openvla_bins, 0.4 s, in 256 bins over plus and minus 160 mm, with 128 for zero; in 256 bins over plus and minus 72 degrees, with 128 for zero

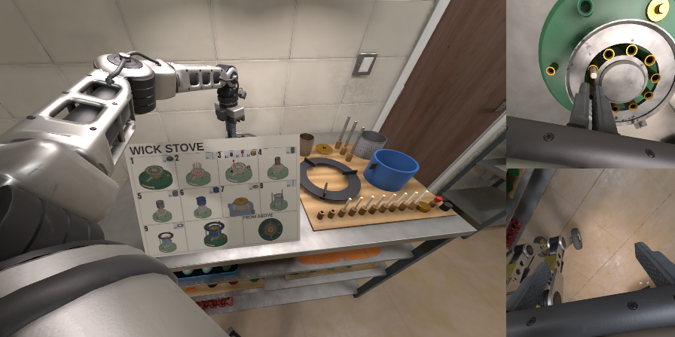R 433 275 88, 0 75 66, 84 36 -41, 110. L -84 -129 660, 0 76 66, 70 47 -54, 6. Base. Head 33 41. Camera 479, 0 -75 -66

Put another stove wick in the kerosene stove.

128 128 128 128 128 128 255 128 130 129 128 128 128 39 128 128 128 128 128
